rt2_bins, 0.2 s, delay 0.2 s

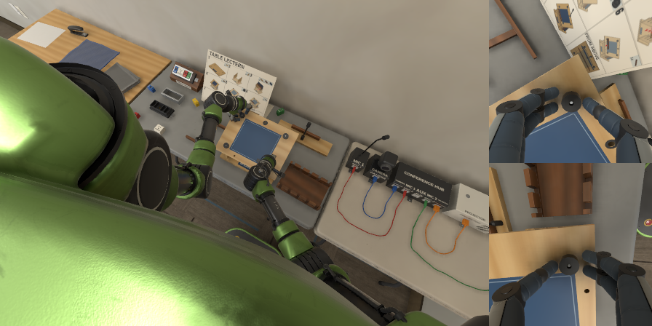R 470 122 890, 33 -1 -94, -94 0 -33, 33, tips 0 -26 145, 12 24 146, -12 24 146. L 633 361 949, 33 -1 -94, 77 -58 28, 33, tips 0 26 145, 12 -24 147, -12 -24 146. Base. Camera 85 32 1792, 36 20 -91, 50 -87 0

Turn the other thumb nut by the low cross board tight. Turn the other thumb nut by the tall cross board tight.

0 128 128 129 125 127 139 188 128 128 128 128 128 128 128 128 128 128 128 128 124 126 139 189 128 128 128 128 128 128 128 128 128 128 128 128
